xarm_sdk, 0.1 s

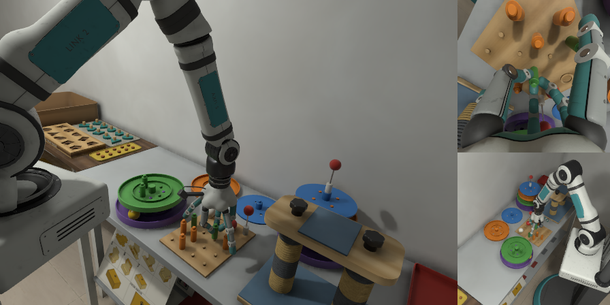R 428 -227 56, 0 0 -100, 93 -37 0, 12, tips 0 -14 145, 98 -32 141, 9 11 145, -8 11 146, -98 -32 141. Base. Camera -172 -459 583, 86 31 -40, 37 -92 9
arm.set_servo_cartesian([428.0, -227.3, 56.5, 179.8, 0.2, 68.5])
arm.set_gripper_position(62)
arm.move_thumb(0.0, -13.5, 144.7)
arm.move_index(97.8, -31.5, 141.0)
arm.move_middle(8.5, 11.3, 145.1)
arm.move_ring(-7.7, 11.1, 145.5)
arm.move_little(-97.8, -31.8, 140.6)
base.move(0.0, 0.0, 0.0)

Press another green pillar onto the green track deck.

arm.set_servo_cartesian([430.3, -215.6, 89.6, 179.8, 0.1, 68.5])
arm.set_gripper_position(0)
arm.move_thumb(0.0, 9.4, 127.8)
arm.move_index(93.3, -30.0, 143.9)
arm.move_middle(-5.3, -6.8, 130.1)
arm.move_ring(5.8, -8.4, 129.6)
arm.move_little(-90.9, -29.8, 144.6)
